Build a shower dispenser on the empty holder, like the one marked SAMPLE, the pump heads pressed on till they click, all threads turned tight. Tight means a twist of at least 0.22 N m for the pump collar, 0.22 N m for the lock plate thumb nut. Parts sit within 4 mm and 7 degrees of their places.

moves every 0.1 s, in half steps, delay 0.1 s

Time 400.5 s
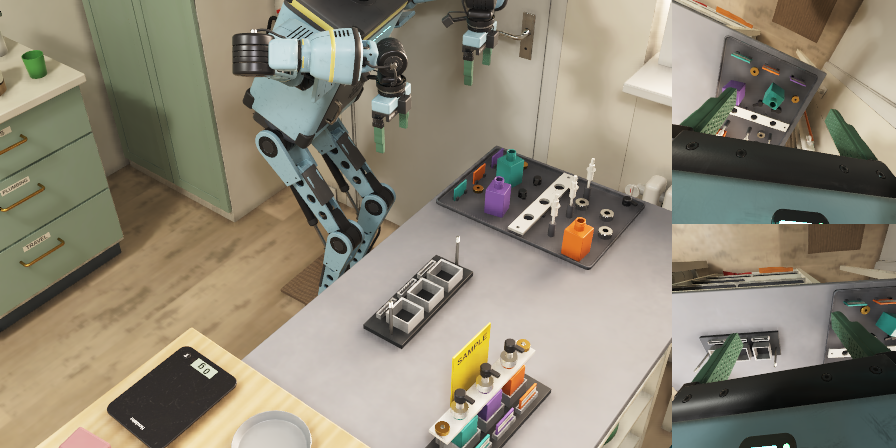C539 R518770659499600500551500586110e441708657 L578762720500600500551500586110e593726793

hold
R500492500 L500492500e501504498
R500476500e497474505 L498476501e500502494
R499464502499500498500e497456510 L498462499499500498500e496494493
R500464500e498452508 L500464500e495488495
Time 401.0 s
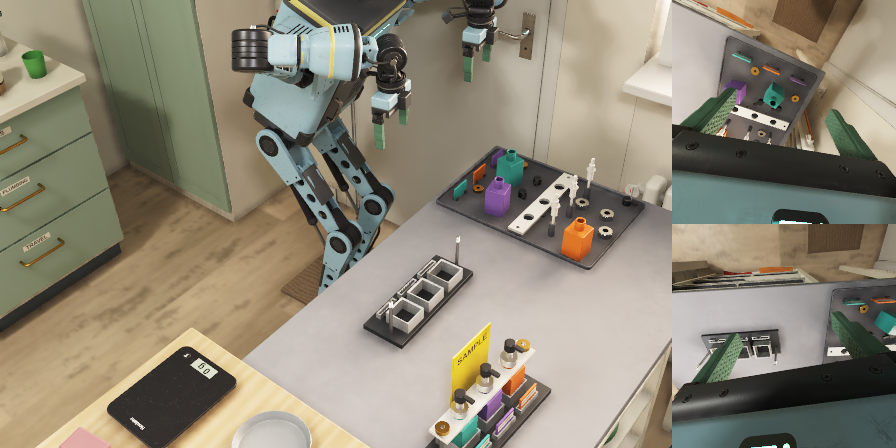C539 R518765659500600500551500586110e441703659 L578756720501600499551500586110e593725792

R500480500499500502500e503468503 L502482501502500501500e497498495
R501498498501500502500e506488500 L502500499501500502500e499508496
R501506498 L502508499
hold
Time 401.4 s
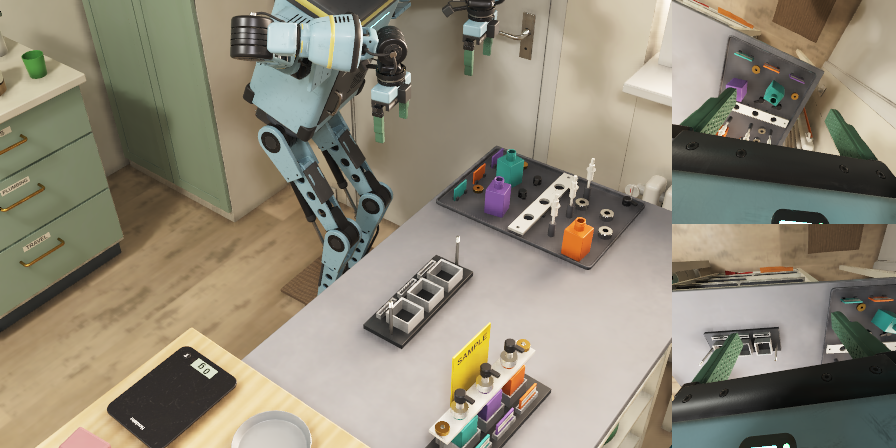C539 R518763659499600500551500586110e442699659 L578755720500600500551500586110e592726791

hold
hold
hold
B501498499
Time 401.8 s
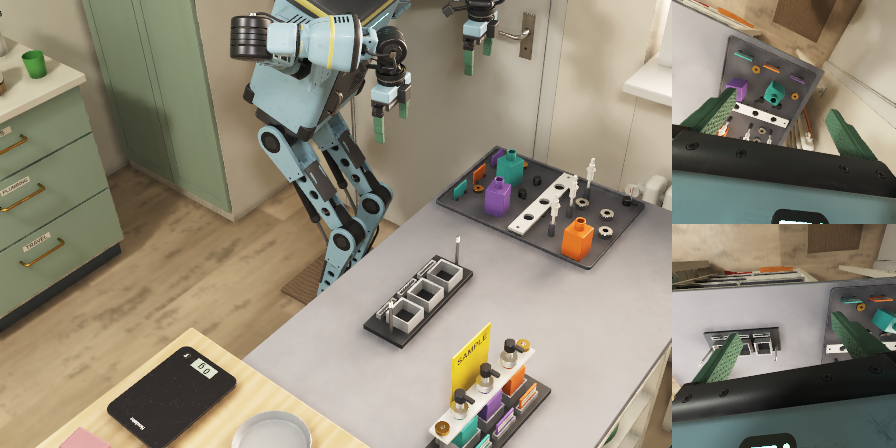C539 R518763659500600500551500586110e442699659 L578755720500600500551500586110e592726791

B502495497
B504491495
B505488493
B506485491
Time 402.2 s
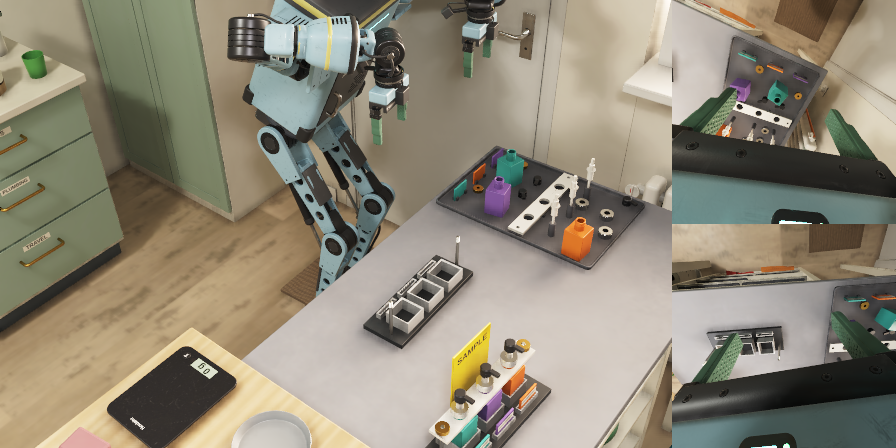C539 R516763655500600500552500585110e439699656 L577755715500600500552500585110e592726786

B507483490
B508480489
B509477487
L499500498 B511475485
